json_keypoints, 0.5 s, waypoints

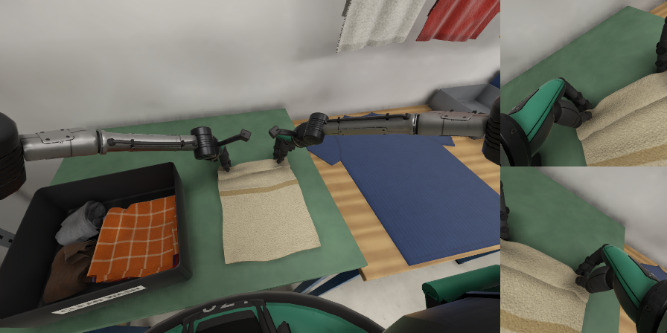R 535 -211 885, -8 18 -98, 100 0 -8, 1, tips 16 36 125, 23 51 126, 7 52 126, -10 43 56, -22 42 51. L 535 -26 886, -8 -18 -98, -100 -1 8, 1, tips 15 -33 125, 24 -49 125, 5 -50 126, -10 -43 56, -22 -42 51. Base. Head -11 49. Camera 90 -15 1409, 62 -13 -77, -20 -98 1
{"right": {"points": [544.2, -232.4, 1002.7, 524.4, -211.0, 885.9, 545.4, -211.0, 884.2], "thumb": [15.7, 35.5, 125.3], "index": [23.3, 51.4, 125.7], "middle": [7.1, 51.9, 125.9], "ring": [-10.4, 42.6, 56.0], "little": [-21.8, 41.9, 51.2]}, "left": {"points": [544.3, -3.9, 1003.6, 524.7, -26.0, 886.8, 545.5, -25.8, 885.1], "thumb": [15.3, -33.5, 125.2], "index": [24.3, -48.5, 125.1], "middle": [5.3, -50.1, 125.5], "ring": [-10.0, -43.1, 55.7], "little": [-21.9, -41.8, 50.7]}, "base": [0.0, 0.0, 0.000], "head": [-0.199, 0.848]}

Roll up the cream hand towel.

{"right": {"points": [523.6, -232.6, 1023.1, 516.7, -211.4, 904.8, 536.7, -211.4, 905.3], "thumb": [16.8, 53.3, 119.3], "index": [21.9, 44.3, 123.2], "middle": [5.9, 43.9, 122.0], "ring": [-10.6, 43.0, 55.8], "little": [-21.1, 40.9, 51.5]}, "left": {"points": [523.6, -5.5, 1024.1, 516.9, -26.3, 905.7, 536.9, -26.2, 906.2], "thumb": [16.7, -51.5, 119.2], "index": [21.7, -41.4, 122.8], "middle": [5.1, -42.7, 121.7], "ring": [-10.2, -43.3, 55.6], "little": [-21.2, -41.0, 51.5]}, "base": [0.3, -0.1, 0.000]}
